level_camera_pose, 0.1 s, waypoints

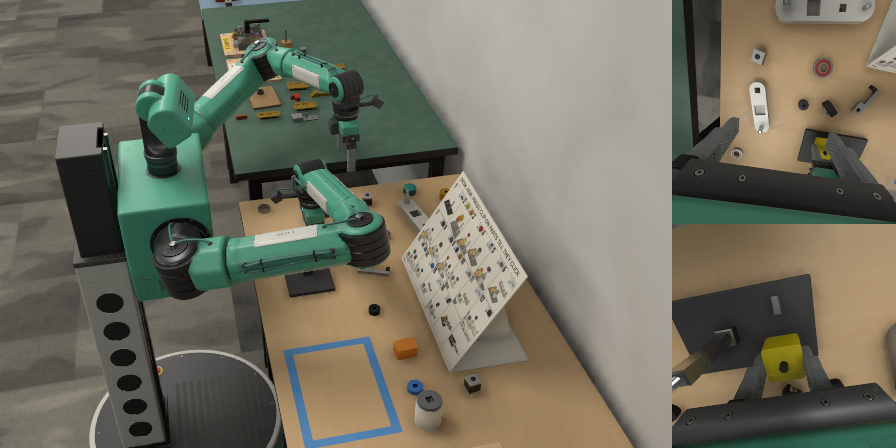R -72 1263 1626, 0 100 0, -21 0 98, 43. L 19 1096 1783, 0 100 0, 22 0 -98, 110. Base. Camera 1325, 0 60 80, 100 1 0
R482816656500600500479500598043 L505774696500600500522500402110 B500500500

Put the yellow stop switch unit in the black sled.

R482819656500600500479500598033
